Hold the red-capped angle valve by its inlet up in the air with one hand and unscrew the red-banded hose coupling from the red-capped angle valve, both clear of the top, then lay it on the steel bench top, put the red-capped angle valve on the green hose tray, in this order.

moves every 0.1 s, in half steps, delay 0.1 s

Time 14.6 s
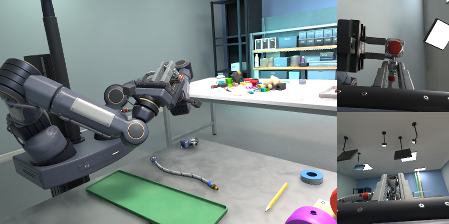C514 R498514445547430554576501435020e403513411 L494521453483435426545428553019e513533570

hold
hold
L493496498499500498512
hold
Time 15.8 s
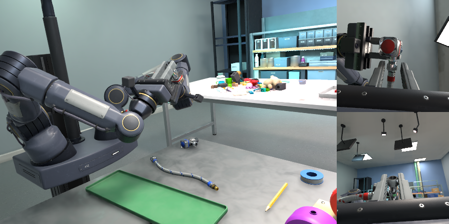C514 R499514446555448565576500435020e399505415 L493521453474451417534415540031e507520574

R508494514448500544500e467420558 L496502501554500455500
R510496514445500547500 L498502499555500453500
R511498516445500547500 L498502499555500453500
R510502514445502547500 L498502499556500455500
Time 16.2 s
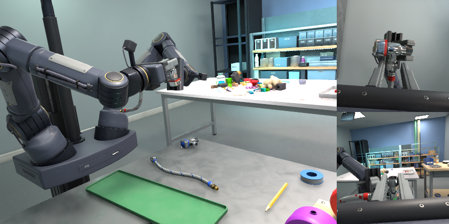C514 R501514449564495576577500436020e393490427 L493522453464495407503400504031e488494575

R511502516445502547500 L498500501557500452500
R511506516445500547500 L496500501557500452500
R510508514446500545500 L498502501556500455500
R510510512450502542500 L500504500550500458500
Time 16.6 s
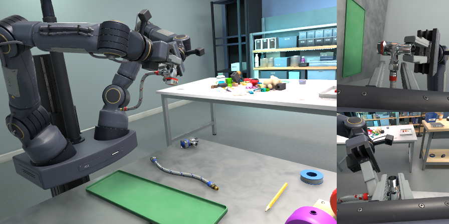C514 R504515452557546568576500436020e396483439 L493522452471543415470411465031e472480569

R505510509458502535500 L500504500544498464500
R502508508468500528500 L500502500532498472500
R499506504480500518500 L498500501520498482470
R499502504 L499502502
